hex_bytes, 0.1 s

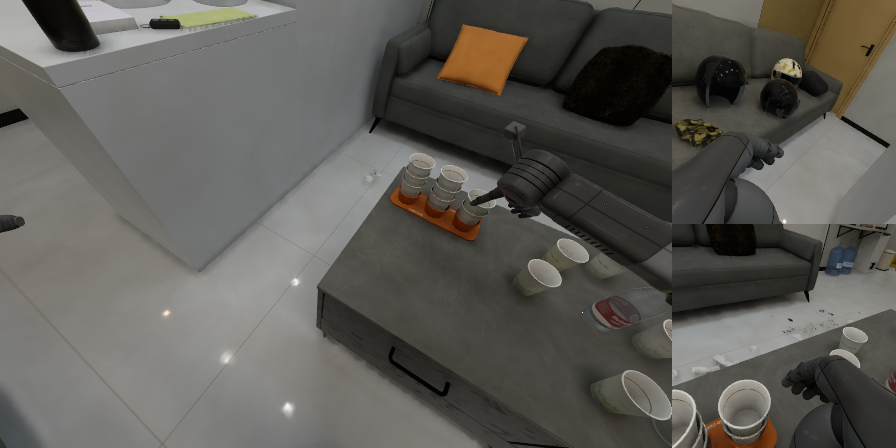R 421 401 419, -6 88 46, 99 0 14, 86, tips 15 -4 125, 21 97 126, 4 97 125, -12 97 122, -28 98 106. L -357 205 123, -33 56 76, 92 0 40, 96, tips 15 12 123, 21 -106 124, 4 -106 125, -13 -107 122, -28 -104 102. Base. Camera 1029, 6 78 63, 100 -8 0

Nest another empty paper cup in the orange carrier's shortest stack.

6FB86D79B7BB7F28851CE800800800800800800800800800800800800800800800800800800800800800000800800800800800800800800800800800800800800800800800800
